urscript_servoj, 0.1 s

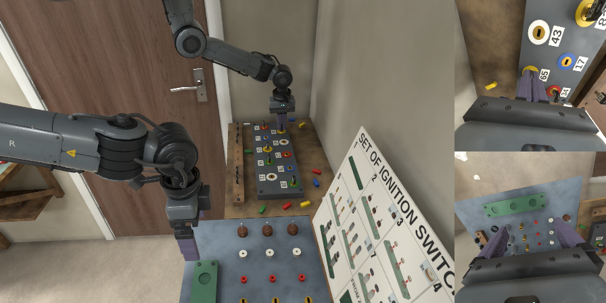R joints -58 16 -7 128 -6 -69 22, 90 -236 185, 0 0 -100, 0 100 0, 94. L joints -3 9 16 65 -21 -63 93, 348 390 27, 0 0 -100, -100 1 0, 6. Torso joints 758. Base. Camera 211 -603 652, -8 80 -59, 99 2 -10
servoj([-1.0065, 0.2711, -0.1264, 2.2293, -0.0976, -1.1987, 0.3872]) # right
rq_move(0) # right
servoj([-0.0545, 0.1539, 0.2763, 1.1326, -0.3662, -1.0931, 1.6190]) # left
rq_move(240) # left
set_torso([0.758])
set_base([0.000, 0.000, 0.0000])

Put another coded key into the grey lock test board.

servoj([-1.0069, 0.2708, -0.1259, 2.2302, -0.0981, -1.1993, 0.3872]) # right
servoj([-0.0531, 0.1525, 0.2773, 1.1291, -0.3612, -1.0916, 1.6216]) # left
rq_move(199) # left
